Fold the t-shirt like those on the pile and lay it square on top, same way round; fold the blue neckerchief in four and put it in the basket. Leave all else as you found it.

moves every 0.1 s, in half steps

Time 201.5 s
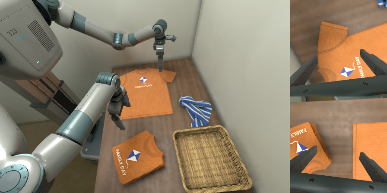C552 R456648335500600500513500599128e421575258 L511655445500600500487500401128e436617475

R497498500 L497498500
B501496505
B504486517
B509472534
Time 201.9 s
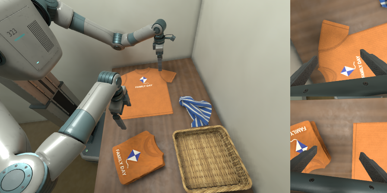C552 R457648336500600500511500599128e424575257 L510655446500600500489500401128e435617474

B514459549
B518449561
B521443568
B522442571
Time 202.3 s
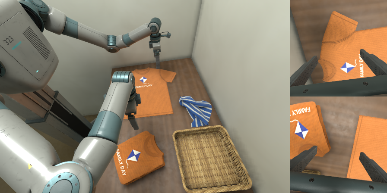C552 R472648335500600500491500600128e450575253 L503655454500600500509500400128e425617469

B521444568
B518451561
B514460550
B510472535
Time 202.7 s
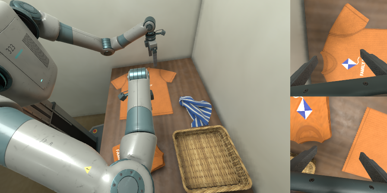C552 R485648338500600500475500597128e479575254 L495655460500600500525500403128e416617462

B505486518
hold
hold
hold
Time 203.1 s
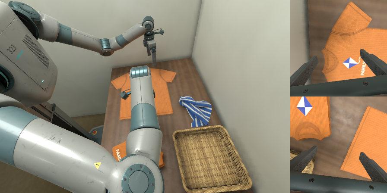C552 R486648340500600500473500596128e484575255 L494655462500600500527500404128e414617460

hold
hold
hold
hold
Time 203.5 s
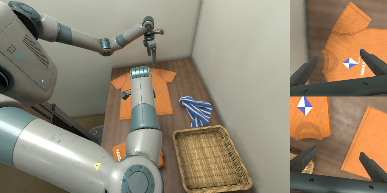C552 R486648339500600500473500596128e484575255 L494655461500600500527500404128e414617460

hold
hold
hold
R499500499 L499500499
Re497494503 Le502488496
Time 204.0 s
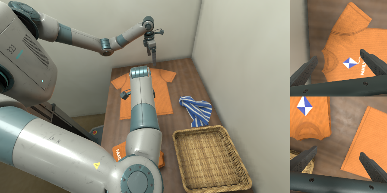C552 R486648339500600500473500596128e484575255 L494655461500600500527500404128e414617460

Re496490504 Le497480494
Re496484504 Le494472494
R497500500e494482506 Le493468493
Re494478506 Le493464493
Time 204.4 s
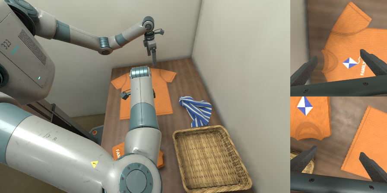C552 R486648339500600500473500596128e483572255 L494655461500600500527500404128e413613460

Re491476505 Le495462491
Re491476505 Le495462491
Re491478505 Le496462490
Re494480506 Le497466491
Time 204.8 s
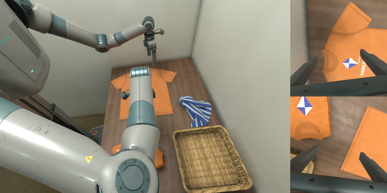C552 R486648339500600500473500596128e482568256 L494655461500600500527500404128e411607458

R499496499e494482506 L497498500e499470493
Re496486504 L497496500e500478494
hold
hold
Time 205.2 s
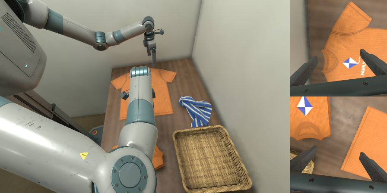C552 R486648339500600500473500596128e481565256 L494655461500600500527500404128e410603457

hold
hold
R500500503500506500495 L499500501500496500495
R501504504500510500491 L499502501501492499491
R504510507500516500500 L499506501501488499500
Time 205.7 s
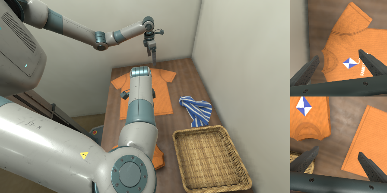C552 R486649340500600500476500597119e481566256 L494655461500600500529500404119e410603457

R505512509500520500495 L497508503503484497495
R505514511500524500500 L498512504503482497500
R505516511500528500496 L498514504503480497496
R507520513500530500500 L498516504503476497500
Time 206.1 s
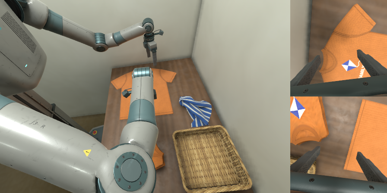C552 R488651342499600500489500599110e480568258 L494658462501600502538501408110e409604456

R508522514501532499495 L498516507504474499495
R509524516501536499500 L498518507504472499500
R511524517501538499495 L498518507504472496495
R511526517500540500500 L498520507504470496500
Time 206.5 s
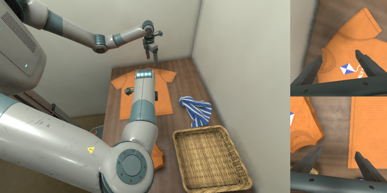C552 R489656344499600500510500600100e479572261 L494661463502600504553503415100e409606453

R512526519499542499496 L498522507504468496496
R512528519499544499500 L498524507506466497500
R514530520499544499495 L498524507506466497495
R514530520501546499500 L500522508504464496500
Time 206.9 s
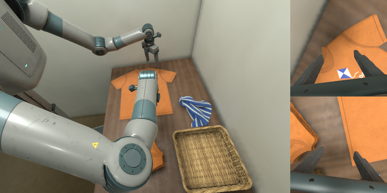C552 R492660347500600500532501595091e478577265 L494665465502600507567503426091e408608450

R514532520501546499496 L500522508504464496496
R514532520501548499500 L500524508506464494500
R514530520500546500495 L498524507507464496495
R512530522500546500500 L498526507506464497500
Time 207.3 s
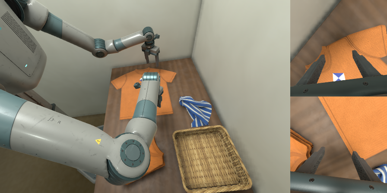C552 R495667351499600500560500580082e477582270 L495670466503599511583503444082e408610447

R514530520501546499496 L497524508506464497496
R512530522501546499500 L500524508504466496500
R512530519500546497495 L498524507504466496495
R512528519499544499500 L498522507504466496500
